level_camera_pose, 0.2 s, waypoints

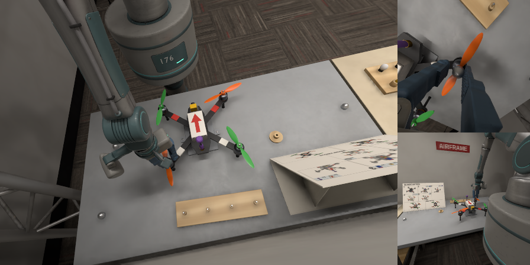R -191 571 187, 0 100 -1, -85 0 -53, 31. Base. Camera 684, -11 89 45, 99 12 0
R452643297500600499415500447031 B500500500

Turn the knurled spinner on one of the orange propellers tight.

R452643297500600499418500443031
